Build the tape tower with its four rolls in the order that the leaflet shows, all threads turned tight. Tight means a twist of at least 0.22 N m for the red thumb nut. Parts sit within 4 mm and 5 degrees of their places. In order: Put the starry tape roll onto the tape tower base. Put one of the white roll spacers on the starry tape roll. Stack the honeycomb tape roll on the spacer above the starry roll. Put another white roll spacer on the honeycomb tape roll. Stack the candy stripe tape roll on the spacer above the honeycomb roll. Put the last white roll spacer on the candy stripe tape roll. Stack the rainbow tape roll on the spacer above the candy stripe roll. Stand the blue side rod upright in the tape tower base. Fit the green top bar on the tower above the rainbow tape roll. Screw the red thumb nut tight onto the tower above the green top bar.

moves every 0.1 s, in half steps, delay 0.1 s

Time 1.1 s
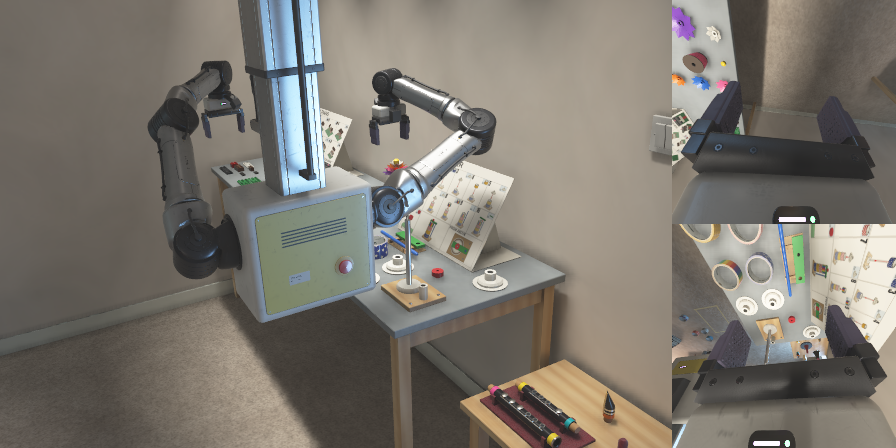C522 R535622711500600500590500544094e591606660 L409606705500600500410500456094e393579627

hold
R500498500 L500498500
R500490500e500490500 L500490500e500490500
R500480500e500480500 L500480500e500478500
R500470500e500470500 L500470500e500468500
R500464500e500464500 L500462500e500464500
R500454500e498456501 L500454500e503460500
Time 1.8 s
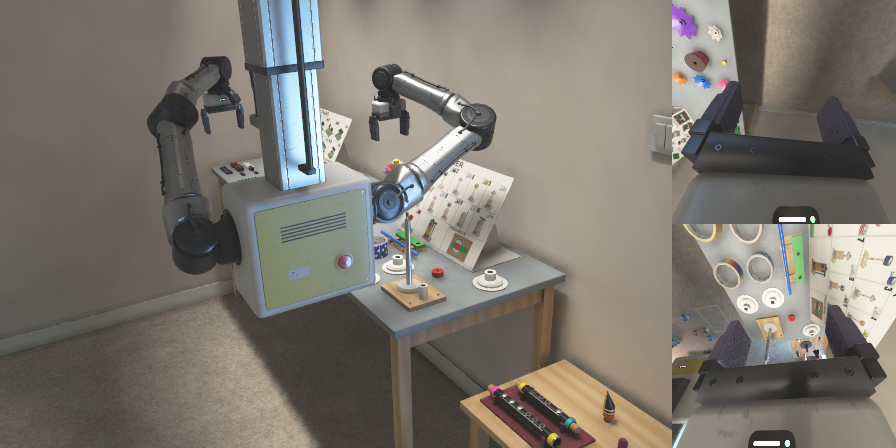C522 R535616711500600500590500544094e591599660 L408601705500600500410500456094e393573627

R500450500e497454500 L500450500e504460502
R500454500e498456501 L500454500e504460502
R500460500e500460500 L501462502e501462502
R500462500e500460500 L500462500e500460500
R500460500e500460500 L500460500e500460500
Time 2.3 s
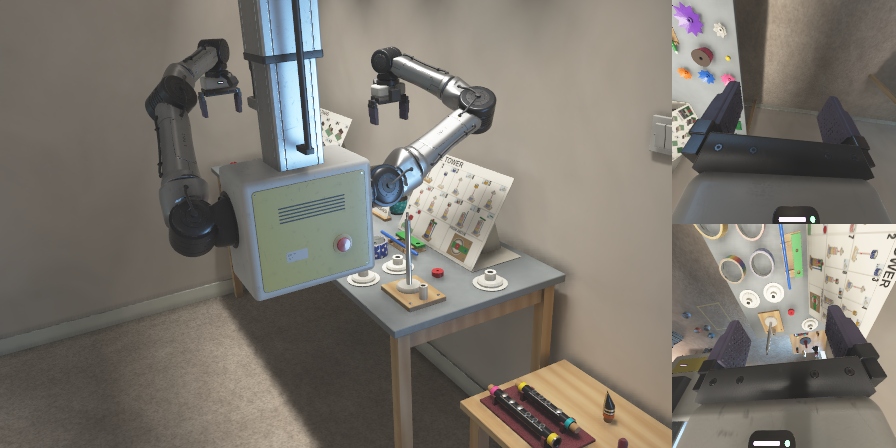C522 R535604711500600500590500544094e591587660 L409588705500600500410500456094e393562628

R500462500e500462500 L500460500e500460500
R500460500e500460500 L500460500e500460500
R500462500e500460500 L500460500e500460500
R500462500e500462500 L500462500e498460501
R501460502e500462500 L500460500e500460500
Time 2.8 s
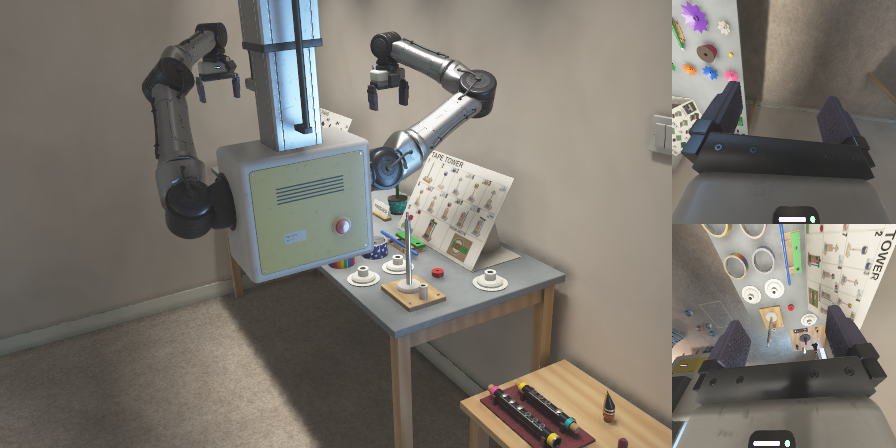C522 R535594711500600500590500544094e591579660 L408578705500600500410500456094e394553628

R500460500e500460500 L500462500e500460500
R500460500e500460500 L500460500e500460500
R500462500e500460500 L500462500e498462501
R500460500e500460500 L500460500e500462500
R500462500e500462500 L500462500e500460500
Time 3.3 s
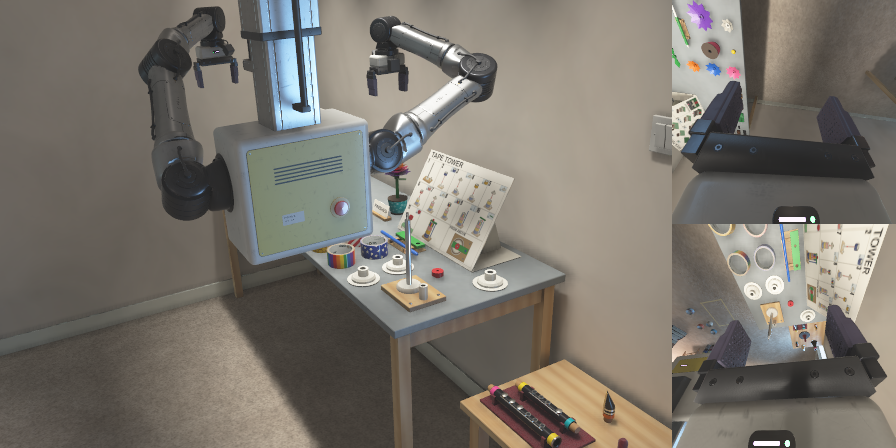C522 R535582711500600500590500544094e591566660 L409566705500600500410500456094e393540628

R500462500e501462502 L500462500e500460500
R500462500e500460500 L500460500e500460500
R500460500e500460500 L500460500e500460500
R500462500e500462500 L500462500e500460500
R500460500e500460500 L500460500e500460500
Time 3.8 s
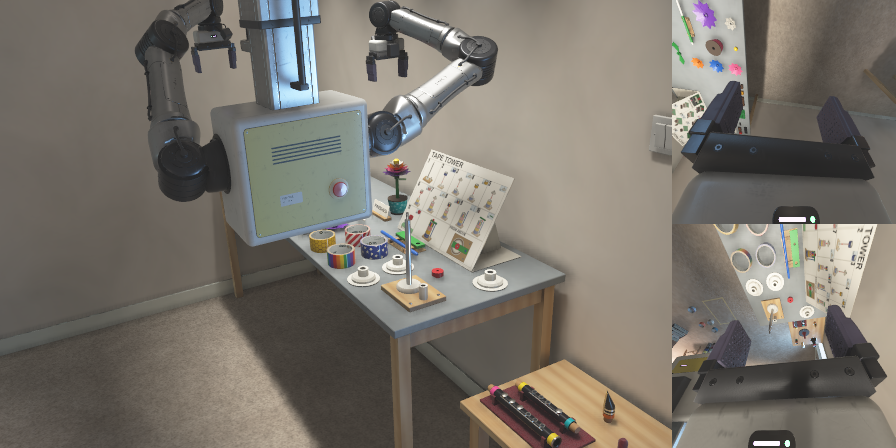C522 R535571711500600500590500544094e591555660 L409555705500600500410500456094e393529627

R500460500e500460500 L500460500e498460501
R500466500e501462502 L500466500e497460500
R500476500e503470500 L500476500e493462498
R500484500e503480500 L500486500e496476498
L500494500
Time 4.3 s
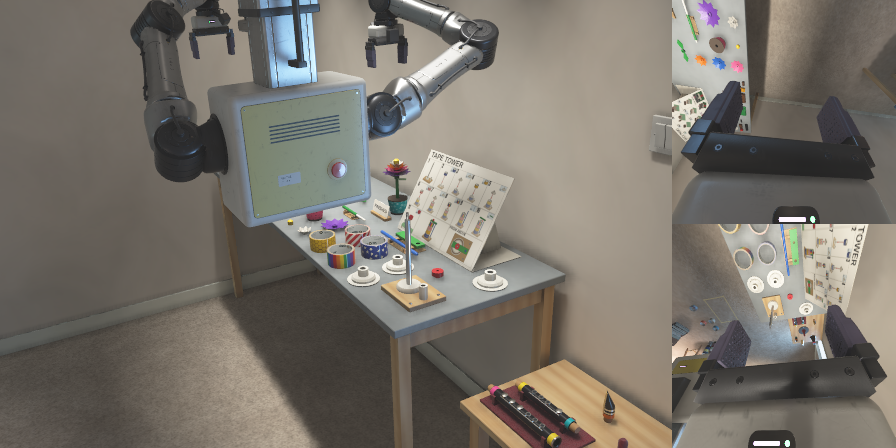C522 R535563711500600500590500544094e591546660 L409547705500600500410500457094e392519627

hold
hold
hold
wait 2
B500500496
B500500490
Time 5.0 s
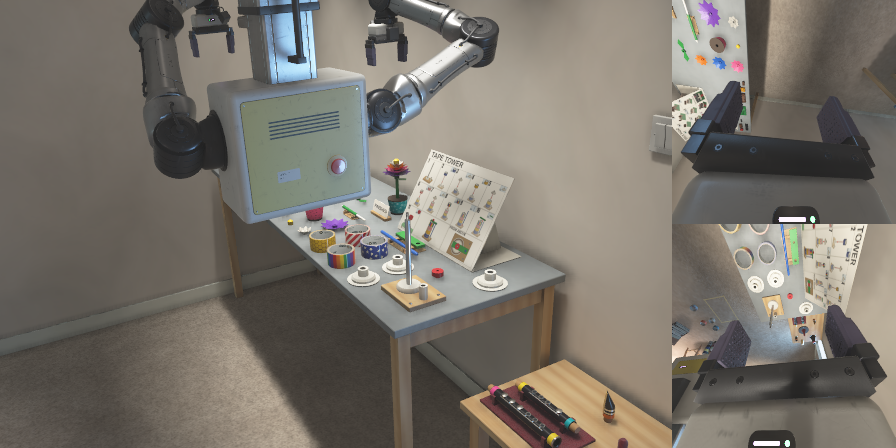C522 R535562711500600500590500544094e591546659 L409546705500600500410500457094e393519628

B501500483
B502500476
B502500470
B502500464
L500500500 B502500458
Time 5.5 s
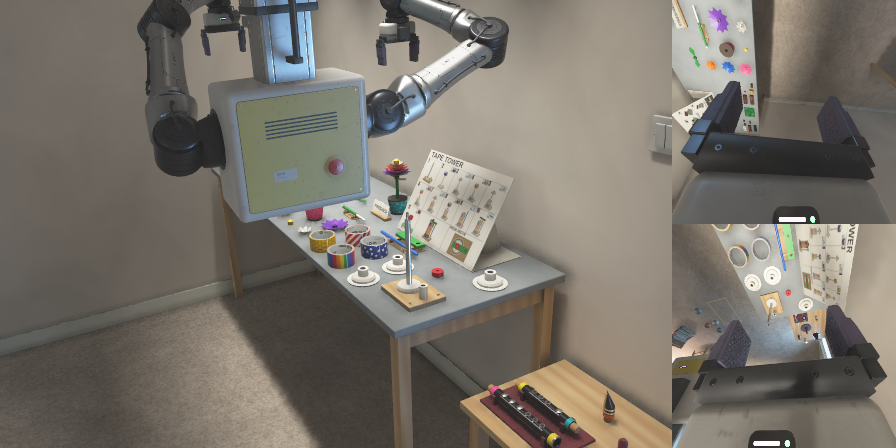C522 R547562706500600500593500536094e599546648 L420546711500600500407500464094e398519636

B502500451
B503501446
B503501441
B504500437
B504501432
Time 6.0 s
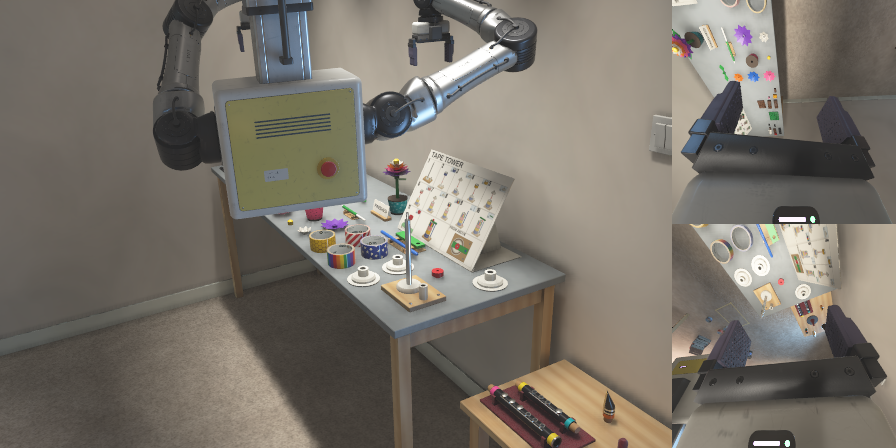C522 R571562689500600500599500516094e611546621 L447546719500600500401500484094e412520651

B504502429
B504502425
B505502422
B505502420
B505503419
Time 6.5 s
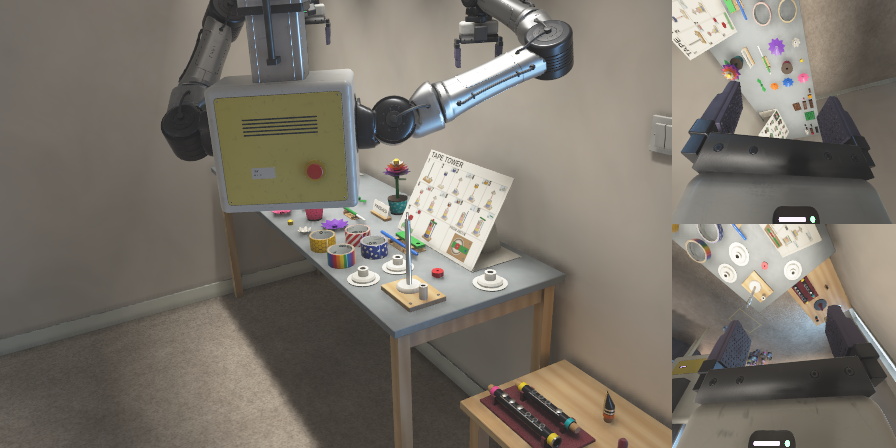C522 R598562659500600500599500488094e617546581 L488546722500600500401500512094e435520667

B504503417
B504503416
B504504416
B504504416
B504504417
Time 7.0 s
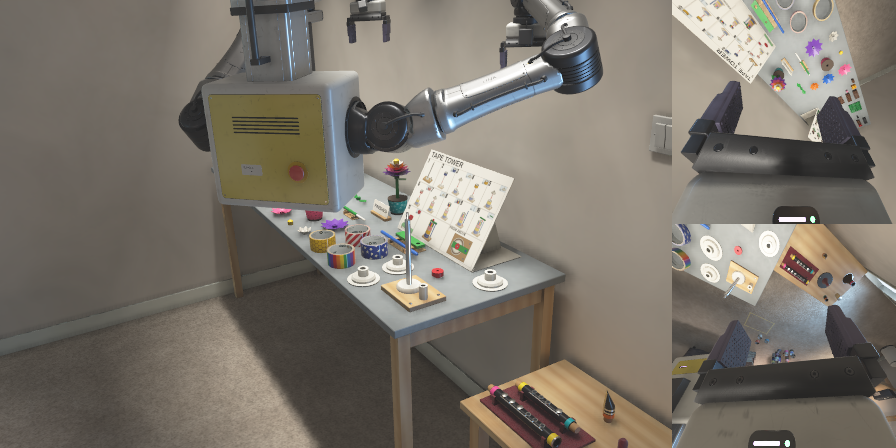C522 R616562617500600500591500458094e609546537 L531546712500600500410500543094e464520675

B503504419
B503504421
B503504423
B502505426
B501504430
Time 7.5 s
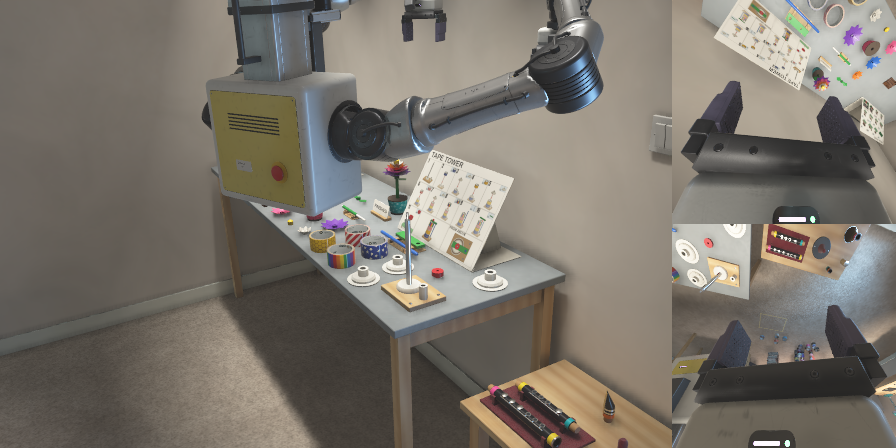C522 R619562573500600500574500432094e589546499 L567546689500600500427500568094e491520675

B501503434
B501503439
B501503443
B501503448
B500503454
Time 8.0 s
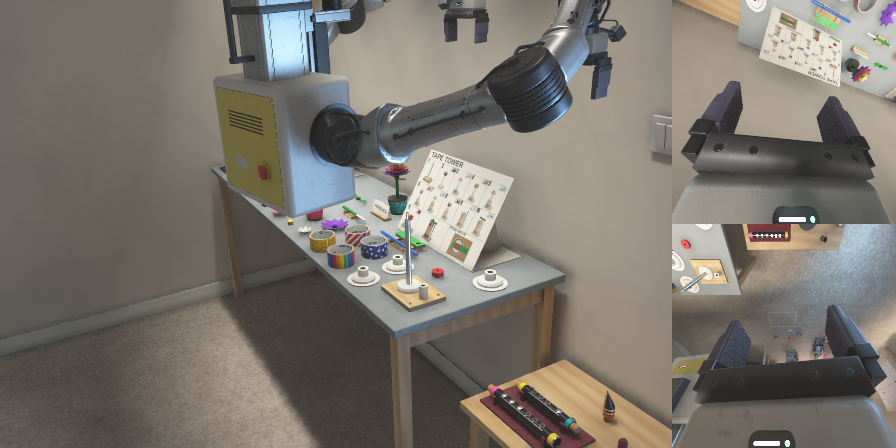C522 R611562539500600500555500417094e566546475 L588546664500600500445500583094e511520668

B500502460
B501502466
B500501472
B499501478
B500501485
